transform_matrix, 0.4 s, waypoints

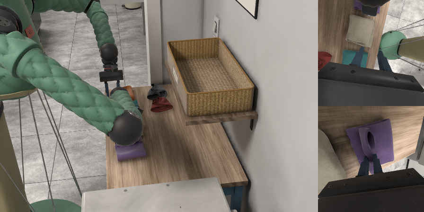R 487 -103 817, 3 -46 -89, 6 -89 46, 13. L 451 114 941, 1 -38 -93, -100 -1 0, 40. Base. Camera 495 -1550 1871, 9 85 -52, 99 -12 -3
right matrix: 0.998 0.061 0.030 0.487 0.068 -0.886 -0.459 -0.103 -0.002 0.460 -0.888 0.817; gripper: 0.013
left matrix: 0.011 -1.000 0.007 0.451 -0.925 -0.013 -0.380 0.114 0.380 -0.002 -0.925 0.941; gripper: 0.040
base: 0.000 0.000 0.000

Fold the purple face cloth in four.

right matrix: 0.998 0.064 0.022 0.486 0.068 -0.925 -0.373 -0.090 -0.003 0.374 -0.928 0.817; gripper: 0.027
left matrix: 0.011 -1.000 0.007 0.451 -0.926 -0.013 -0.378 0.114 0.378 -0.003 -0.926 0.941
